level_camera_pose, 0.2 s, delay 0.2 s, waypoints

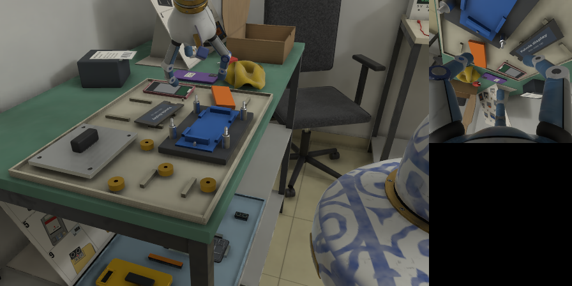R -45 230 703, -2 90 43, -96 -14 25, 94, tips 0 -60 147, 45 26 147, -46 26 147. Base. Camera 1208, 0 51 86, 100 1 0
R489557426498590543404486525094t500500500i500500500m500500500 B500500500

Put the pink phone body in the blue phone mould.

R484558434488591541446460574072t500514500i491495496m509495497
